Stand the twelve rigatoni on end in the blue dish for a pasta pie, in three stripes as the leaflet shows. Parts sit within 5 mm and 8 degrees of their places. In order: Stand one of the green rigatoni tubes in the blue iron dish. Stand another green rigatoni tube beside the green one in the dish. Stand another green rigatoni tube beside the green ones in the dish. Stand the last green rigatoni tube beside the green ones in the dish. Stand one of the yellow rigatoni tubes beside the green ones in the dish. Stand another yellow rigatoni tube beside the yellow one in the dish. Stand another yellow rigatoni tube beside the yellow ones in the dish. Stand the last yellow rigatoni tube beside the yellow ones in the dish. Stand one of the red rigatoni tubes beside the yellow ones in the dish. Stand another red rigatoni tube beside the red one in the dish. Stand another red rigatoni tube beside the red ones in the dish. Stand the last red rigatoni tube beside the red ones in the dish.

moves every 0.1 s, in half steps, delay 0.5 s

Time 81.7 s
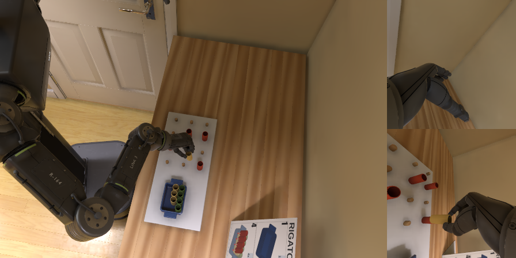C566 R500761340537584461584488553007t513524604i513552605m505537554r492534548l482534543e438700278 L494660426579534449453481414081t513510603i518411604m503411605r489410602l476412586e418629493

R457500411501524496500
R469500434499518496500
R479500460499512498500
hold
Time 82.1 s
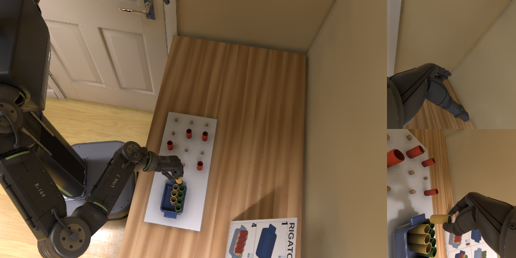C566 R492761321533583456591485539008t513524604i513552605m505538553r492535548l482535543e427695267 L494660426579534449453481414081t513510603i518411604m503411605r489410602l476412586e418629493

hold
R497498497
R497498499
hold
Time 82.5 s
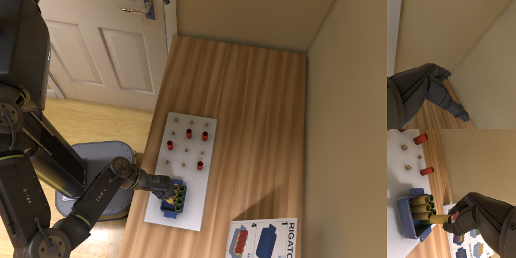C566 R485761308530583452595482527008t513524604i513552605m505538553r491536547l482535543e420691263 L494660426579534449453481414081t513510603i518411604m503411605r489410602l476412586e418629493

hold
hold
hold
hold
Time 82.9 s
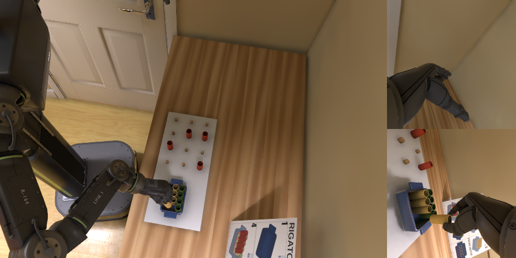C566 R485761306529583451595482525008t513524604i513552605m505538553r491536547l482535543e420691263 L494661426579534449453481414081t513510603i518411604m503411605r489410602l476412586e418629493

hold
R499498503
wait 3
R499512503499500496500t502511498i501490497
R499528504496500495500t502509498i501491497
R499546504t502507498i501493498
R501558504t501507498i501494498
R500560500t500506498m500500501r500500501l500500501
R502556499m500500502
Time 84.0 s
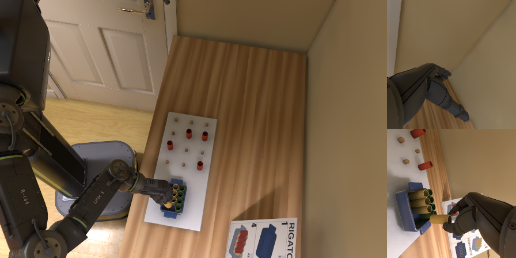C566 R485761306529582451595482525008t513524604i513552605m505538553r491536547l482535543e420691263 L494660426579534449453481414081t513510603i518411604m503411605r489410602l476412586e418629493

R506542498t499505499i501495499r500500502l500499502
R510528497m500499502
R510516497r500499502
Rt500505499l501500501
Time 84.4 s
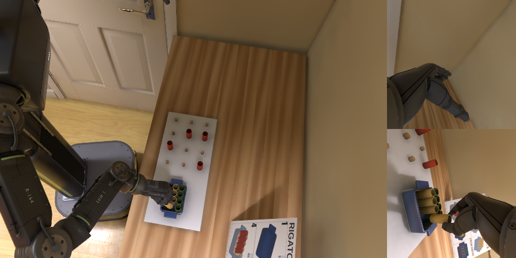C566 R485769306530581450595480525009t514524604i513553605m505538553r491536547l482535543e421696265 L494660426579534449453481414081t513510603i518411604m503411605r489410602l476412586e418629493

Rm500500501
hold
Rm500500501
Rt500504499
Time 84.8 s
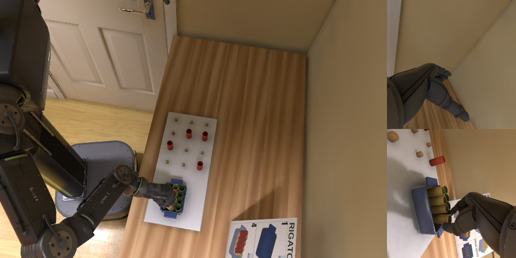C566 R487775306530581450595480526009t513524604i513553606m505537555r491535549l482534545e422699267 L494660426579534449453481414081t513510603i518411604m503411605r489410602l476412586e418629493

Rt500503499i500496499
R498500501t500501500i500499500
R498502501t500499500i500501500
Rt500499500i500502500
R498500501t500498500i500502500
R496490499t500498500i500503500
R494482502t500495500i500507500r500500501l500500501e505486494
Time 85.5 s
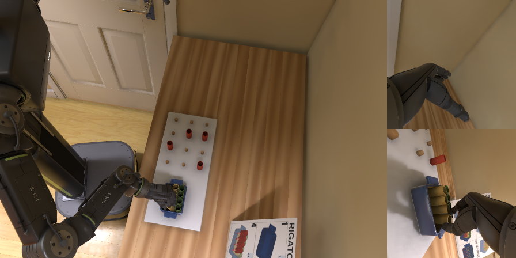C566 R487776306530581450595480526009t513523604i513553606m505537556r491535550l482534545e422699267 L494660426579534449453481414081t513510603i518411604m503411605r489410602l476412586e418629493

R501468508501494502500t500490500i500512500m500500502r500499502l500499502
R511460522499486503500t500490500i500512500r500499503
R525460538497474505500i500508500m500500505l500499503
R536466554498466507500r500500502
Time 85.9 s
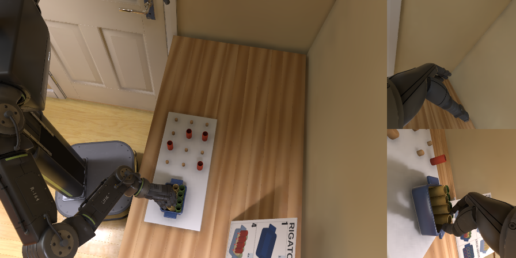C566 R487776306530581450595480526012t513521604i513555606m505537557r491535550l482534545e422699267 L494660426579534449453481414081t513510603i518411604m503411605r489410602l476412586e418629493

R546474565497458509500r500500502
R550482572497454509500l501500501
R553488575497452509500m500500501
R553494575497452509500r500500501
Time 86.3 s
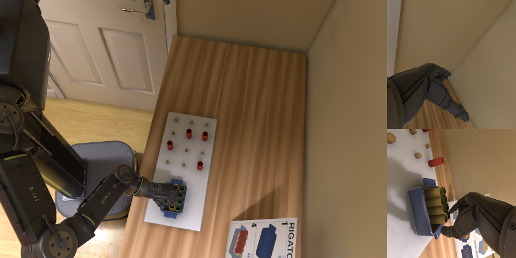C566 R488771308531581451594481529027t513512605i513567606m505537558r491534553l482533547e423696266 L494660426579534449453481414081t513510603i518411604m503411605r489410602l476412586e418629493

R553498575499452509500
R553504575499452509500
R553508575499452511500
R551512574497452509500e562490543
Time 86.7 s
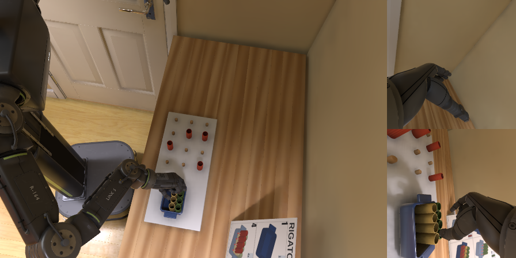C566 R496768319538582458585488552030t513510604i513569606m505537562r491534555l482533549e428696268 L494660426579534449453481414081t513510603i518411604m503411605r489410602l476412586e418629493

R547516567497456509500
R542520558498462507500
R531518545500472506500
R522516531499480504500
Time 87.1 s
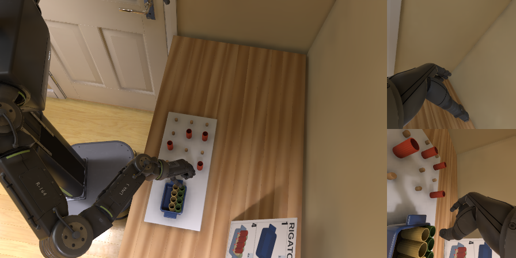C566 R504768329543584466572492569030t513510604i513569606m505536562r491534555l482533550e435696273 L494660426579534449453481414081t513510603i518411604m503411605r489410602l476412586e418629493

R512510517501488502500
hold
hold
hold
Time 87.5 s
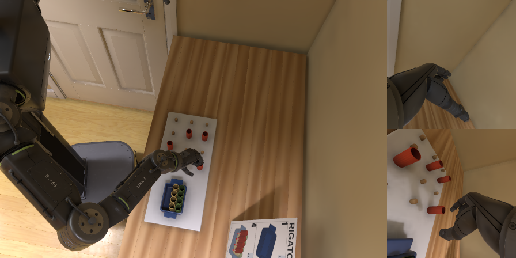C566 R511771340545585474554497584030t513510604i513569606m505536562r491534555l482533550e444695280 L494661426579534449453481414081t513510603i518411604m503411605r489410602l476412586e418629493

hold
hold
hold
hold
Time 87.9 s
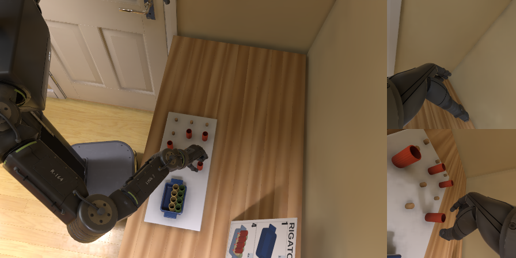C566 R514773343546586477548497588030t513510604i513569606m505536562r491534555l482533550e446695282 L494660426579534449453481414081t513510603i518411604m503411605r489410602l476412586e418629493

hold
R497510503t500505500i500496500
R495520506
R495524506t500505500i500495500
R497520503t500504500i500495500
R498512501t500504500i500494500
Rt499504500i499494500
Rt499504500i499494500
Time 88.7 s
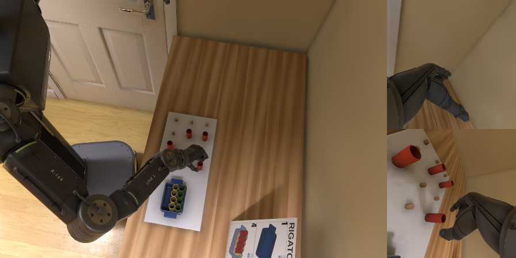C566 R514774343546586478548497588027t513512605i513567606m505536562r491534555l482533550e446696282 L494660426579534449453481414081t513510603i518411604m503411605r489410602l476412586e418629493

Rt500504500i500494500
Rt500504500i500493500
Rt500505500i500493500
R498490501t500505500i501493500
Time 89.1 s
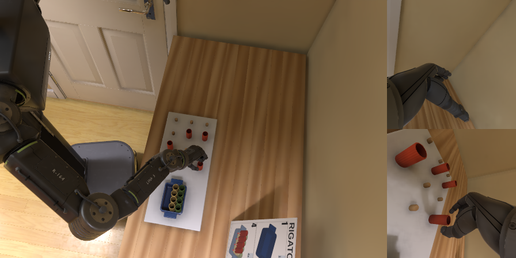C566 R514777344546586478548497588019t513517605i513561606m505536562r491534555l482533550e445698283 L494660426579534449453481414081t513510603i518411604m503411605r489410602l476412586e418629493

R497478499t500502500i501496499
R492456496t501506498i502492497m500500499r500500499
R484436488t501511497i502488496m500500497r500500497l500500498
R459426469t501513496i501488496
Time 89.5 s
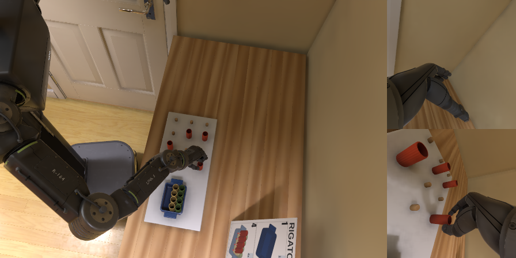C566 R514777344546586478548497588011t513521605i513553606m505536562r491534555l482533550e445698284 L494660426579534449453481414081t513510603i518411604m503411605r489410602l476412586e418629493

R431426448t501514496i501488496m500500497
R406440427m500500497r500500498l501500498
R392458417500498500500i502487496r500500498
R391476415t501512497m500500497r500500498l501500498
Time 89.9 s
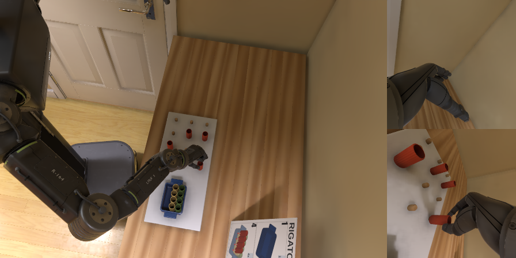C566 R513772343546586478548497588009t513522605i514551606m505537562r491534555l482533549e445694281 L494661426579534449453481414081t513510603i518411604m503411605r489410602l476412586e418629493

R400488423
R419496438m500500497r500500498l500500498
R439500452
R461502470
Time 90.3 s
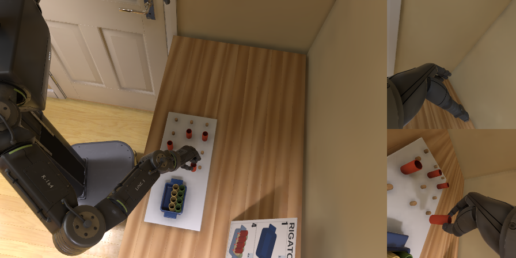C566 R503763336546586478548497588008t513523604i513551606m505537558r492534552l482533547e435687269 L494661426579534449453481414081t513510603i518411604m503411605r489410602l476412586e418629493

R479500486m500501498r500501498l500501499
hold
hold
hold
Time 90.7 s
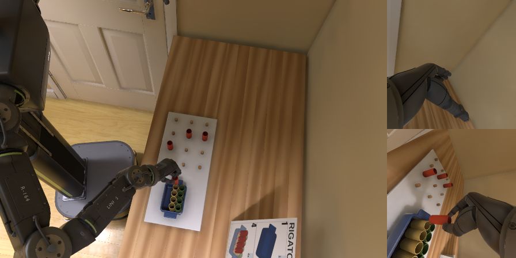C566 R488761323546586478548497588008t513523604i513551606m505537555r492533550l482533545e422683261 L494660426579534449453481414081t513510603i518411604m503411605r489410602l476412586e418629493

hold
hold
hold
hold
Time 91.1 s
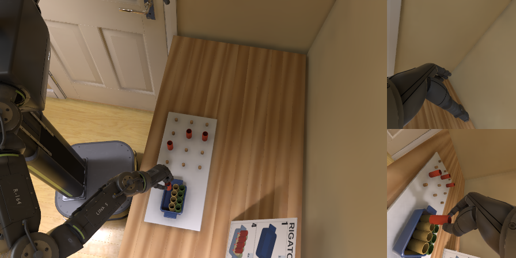C566 R486761321546586478547497588008t513523604i513551606m505538553r492534548l482534544e419682260 L494660426579534449453481414081t513510603i518411604m503411605r489410602l476412586e418629493

R496514501t501510497i502489496r500501499l500501499
R496528501501500497500t501509498i502491497
R496546501t501508498i501492497e514524510
R498558501t501507499i501493498m500500501r500501500l500500501e517530514
R498560501i501494498r500501501
R499556504t501506499i501494498m500499502r500500502
R499544511l501499501
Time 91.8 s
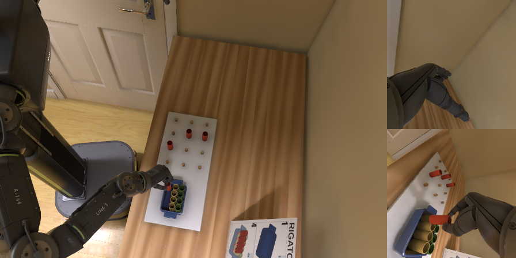C566 R486764321547586478548497588009t513522604i513551606m505538553r492535547l482535543e419683260 L494660426579534449453481414081t513510603i518411604m503411605r489410602l476412586e418629493

R499530517m500499502
Rt500506499r500500501l500500501
Ri501494499l500500501
Rm500500501
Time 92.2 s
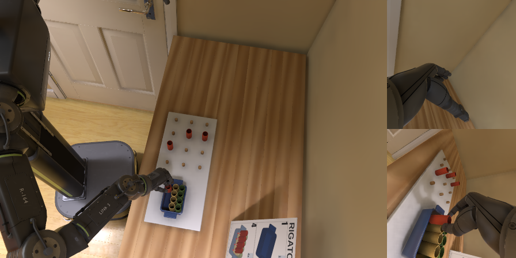C566 R486772321547586479547496588009t513522605i513551606m505538554r492536548l482535544e422687262 L494660426579534449453481414081t513510603i518411604m503411605r489410602l476412586e418629493

hold
R498500501r500500501
hold
Rt500504499i500496499
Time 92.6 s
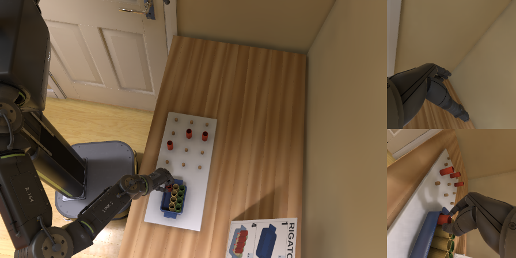C566 R486776323547586478547496588009t513522605i513551606m506537556r492535550l482534545e423690264 L494660426579534449453481414081t513510603i518411604m503411605r489410602l476412586e418629493

R498500501t500501500i500499500
R498502501t500499500i500501500r500500499
Rt500499500i500501500
R498500501t500498500i500502500
R498492501t500497500i500502500
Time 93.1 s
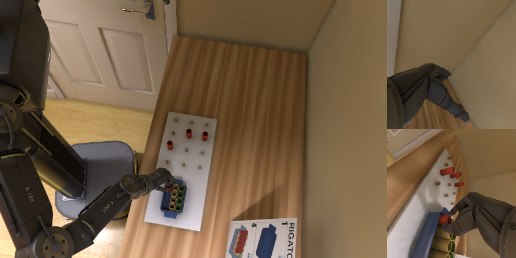C566 R486776323547586478547496588009t513522605i513552606m506537556r492535551l482534545e423691264 L494660426579534449453481414081t513510603i518411604m503411605r489410602l476412586e418629493

R497482503t500495500i500507500m500500501r500500501l500500501
R498468513t500490500i500512499m500499503r500499502
R498458528500502500500t500489500i500514499r500499504l500500502
R497458558501504502500t500493499m500500504r500499504l500500502
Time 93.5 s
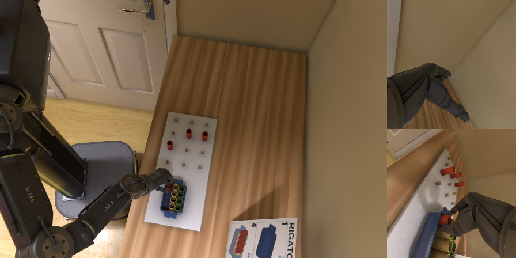C566 R486776323547586478547496588012t513520605i513553606m506537557r492535550l482534545e423691264 L494660426579534449453481414081t513510603i518411604m503411605r489410602l476412586e418629493

R499462589501504504500t500498500
R500474611501506504500r500500502l500499503e565526545
R500486624501506504500t500501500m500500501
R499498630501506504500
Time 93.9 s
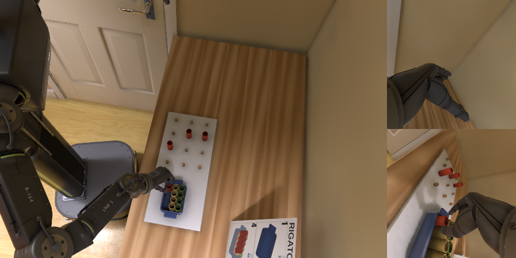C566 R486773325547586478548496588025t513512605i513564606m506536559r492534552l482534546e423689264 L494660426579534449453481414081t513510603i518411604m503411605r489410602l476412586e418629493

R497510629501506504500i500499500
R497518616501506504500
R496522600e550550578
R496522573501504502500e536538562
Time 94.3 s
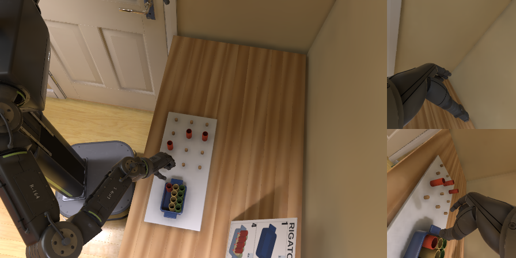C566 R486768339545587478550496586030t513510605i513569605m506536562r492534555l482533550e431692269 L494660426579534449453481414081t513510603i518411604m503411605r489410602l476412586e418629493

R497520549e525526545
R498514528
hold
hold
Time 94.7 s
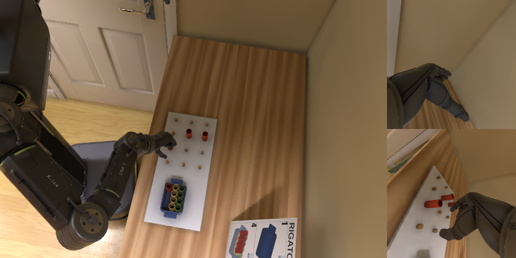C566 R486771358542588476553497585029t513510605i513568605m506536562r492534555l482533550e441701281 L494661426579534449453481414081t513510603i518411604m503411605r489410602l476412586e418629493

hold
R497500499
hold
hold
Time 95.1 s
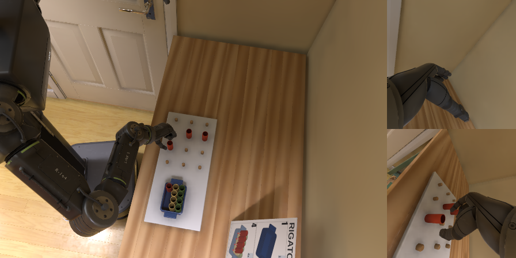C566 R486773364541588476554497584029t513510604i513568605m506536562r492534555l482533550e444704287 L494660426579534449453481414081t513510603i518411604m503411605r489410602l476412586e418629493

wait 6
R499510496t500505500i500495500
R497520497
R497524497
R497520499t500504500i500495500
Rt500504500i500495500
Rt500504500i500495500
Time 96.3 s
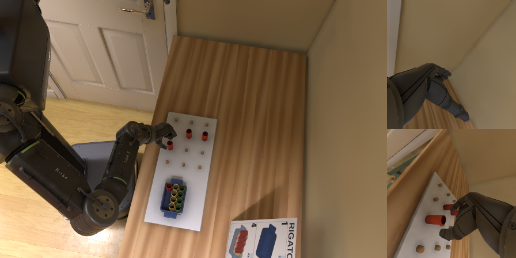C566 R486773364541588476554497584029t513510604i513568605m506536562r492534555l482533550e444704287 L494660426579534449453481414081t513510603i518411604m503411605r489410602l476412586e418629493

Rt500504500i500495500
Rt500504500i500495500
Rt500504500i500495500
Rt500505500i500495500
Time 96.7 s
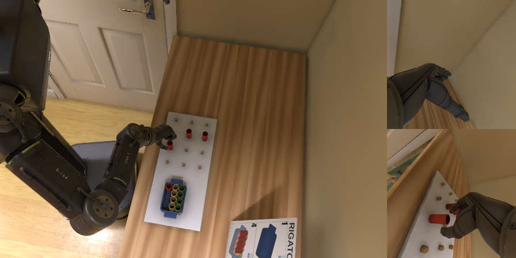C566 R486777364541588476554497584021t513516605i513562605m506536562r492534555l482533550e443706287 L494660426579534449453481414081t513510603i518411604m503411605r489410602l476412586e418629493

R497490499t500505500i500495500
R497480499t500501500i500498500
R497456490502500499500t500504499i500494498
R497438478t500509497i501490496m500500498r499500498l501500498
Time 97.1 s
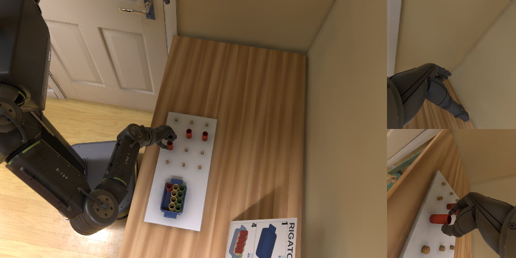C566 R486777364541588476554497584013t513520605i513556606m506536562r492534555l482533550e443706287 L494660426579534449453481414081t513510603i518411604m503411605r489410602l476412586e418629493

R494426443506500498500t501513496i502488496m500500497
R493428406510500497500r500500497e451428411
R492442370512500498500m500500497l501500498
R490458350514500498500m500500497r500500498
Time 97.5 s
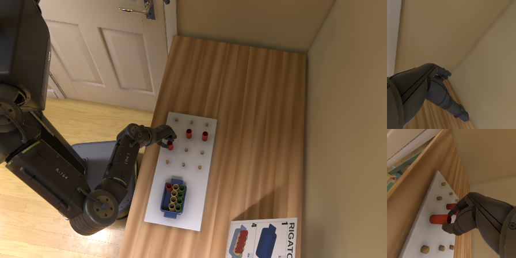C566 R486776364541588476554497584010t513522605i513554606m506536562r492534555l482533550e443705286 L494660426579534449453481414081t513510603i518411604m503411605r489410602l476412586e418629493

R490472342514500498500i501488496r500500498l500500498
R489484340516500497500
R490492350514500498500m500500497r500500498l500500498
R491498365512500498500
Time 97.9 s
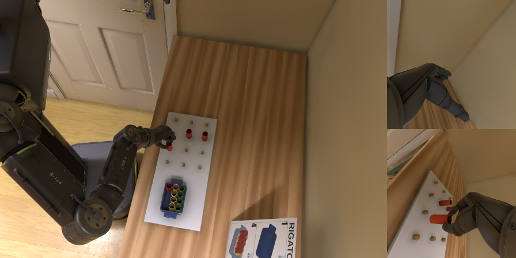C566 R486765355542588479554494584007t513524604i513552605m506536559r492534553l482533548e437696275 L494661426579534449453481414081t513510603i518411604m503411605r489410602l476412586e418629493

R490500390508500499500t500511497r500500498l500501498
R490502417506500498500
R494500449504500499500m500501499r500501498
R496500474
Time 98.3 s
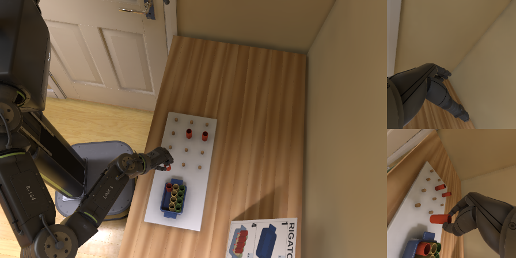C566 R485761331543589486554486583007t513524604i513552605m506536556r492534551l482533546e420684261 L494660426579534449453481414081t513510603i518411604m503411605r489410602l476412586e418629493

hold
hold
Ri502488496r499501499l500501499
hold
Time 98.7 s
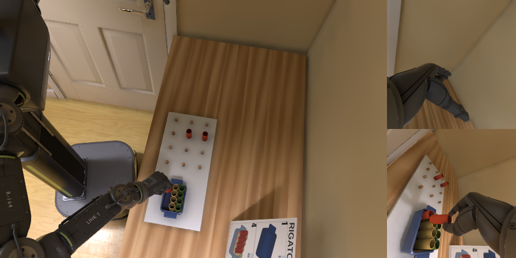C566 R484761313544589491554482582007t513524604i513552605m506537554r492534549l482534544e411679257 L494660426579534449453481414081t513510603i518411604m503411605r489410602l476412586e418629493

hold
hold
hold
hold
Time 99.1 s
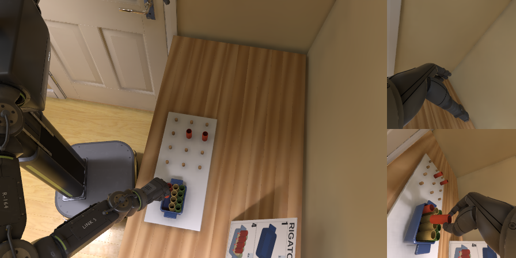C566 R484761312544589491554481582008t513524604i513552605m506537553r491535547l482535543e411679257 L494660426579534449453481414081t513510603i518411604m503411605r489410602l476412586e418629493

hold
R499498503
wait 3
R497512503500496500500t501510498i502489497r500501500
R497526505502492499500t501508498i502491497
R499534504t500507499i501492498
R501534502500494500500t500506499i500493498
R500534500i500494499m500500501r500500501l500500501
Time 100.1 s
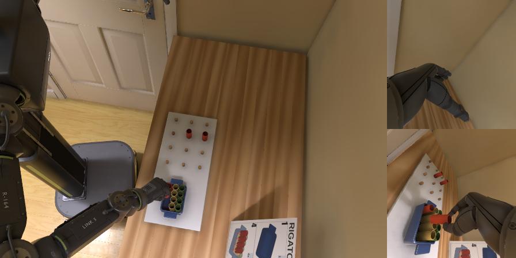C566 R484761312544589491554481582008t513524604i513552605m506537553r491535547l482535543e411679257 L494660426579534449453481414081t513510603i518411604m503411605r489410602l476412586e418629493

R498536501t501506499i501495499
R499540503t501505499m500500502r500499502l501499502
R497544505
R498538513t500505499m500500502e512532513
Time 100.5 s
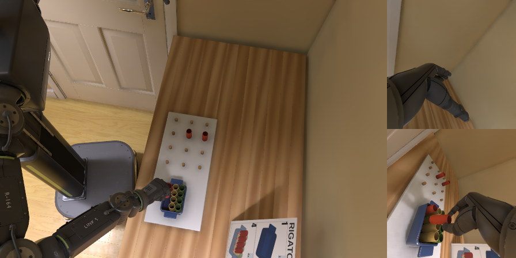C566 R484765313545589494551481584009t513523605i513552605m506537553r491536547l482535543e412682257 L494660426579534449453481414081t513510603i518411604m503411605r489410602l476412586e418629493

R500530519r500500501e519524513
R501516516t500504499l500500501
hold
Rm500500501
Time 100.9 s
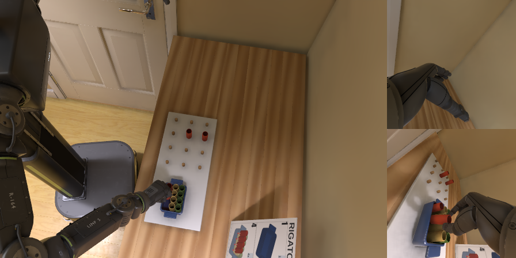C566 R484771313545589494550481584009t513523605i513553606m506537555r491535549l482534545e412687259 L494660426579534449453481414081t513510603i518411604m503411605r489410602l476412586e418629493

R497500503t500505499i500495499
hold
hold
R498500501t500504499i501496499
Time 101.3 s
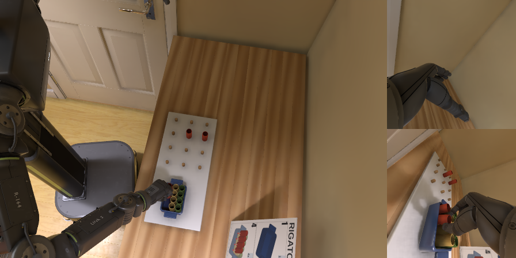C566 R485775315545589494550481584009t513523605i513553606m506537556r491535550l482534546e414690260 L494660426579534449453481414081t513510603i518411604m503411605r489410602l476412586e418629493

R498502501t500501500i500499500
Rt500499500i500501500
R498500501t500498500i500501500
R496492499t500498500i500502500
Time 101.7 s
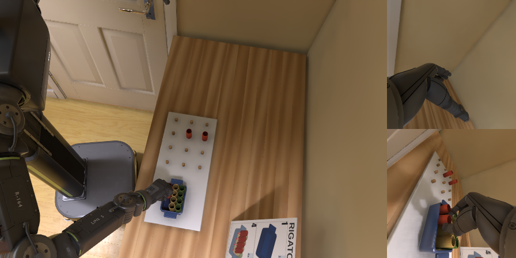C566 R485775316545589494550481584009t513523605i513553606m506537557r491535550l482534546e415690260 L494660426579534449453481414081t513510603i518411604m503411605r489410602l476412586e418629493

R496482501t500497500i500503500
R502468512t500495500i499508500m500500501r500500501l500500501
R507460529497502499500t500490500i500512500m500500502r500499502
R517460560496502499500t500490500i500512500r500498503l500500501
